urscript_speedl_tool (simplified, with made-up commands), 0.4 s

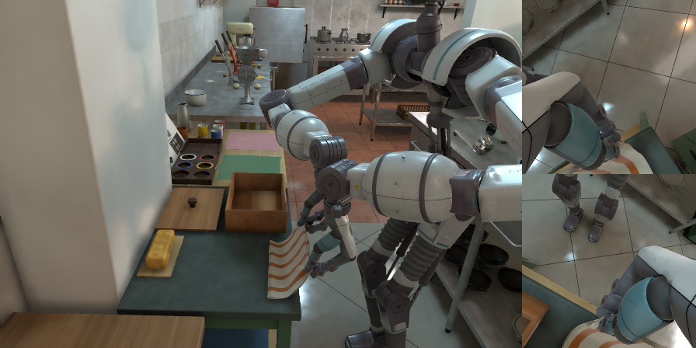R 150 633 995, -61 79 1, 79 61 -2, 0, tips 20 47 154, 32 61 154, 6 61 155. L 151 634 783, -61 79 1, -79 -61 1, 0, tips 22 -46 154, 30 -63 155, 7 -59 154. Camera 727, 1 43 90, 100 -2 0

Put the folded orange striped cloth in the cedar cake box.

right: speedl(in_tool([0.000, -0.034, -0.095, -0.17, 0.00, 0.00]), a=5)
right: rq_move(255)
right: set_thumb([0.000, 0.000, 0.000])
right: set_index([0.000, 0.000, 0.000])
right: set_middle([0.000, 0.000, 0.000])
left: speedl(in_tool([-0.001, 0.035, -0.095, 0.16, 0.01, 0.01]), a=5)
left: rq_move(255)
left: set_thumb([0.000, 0.000, 0.000])
left: set_index([0.000, 0.000, 0.000])
left: set_middle([0.000, 0.000, 0.000])
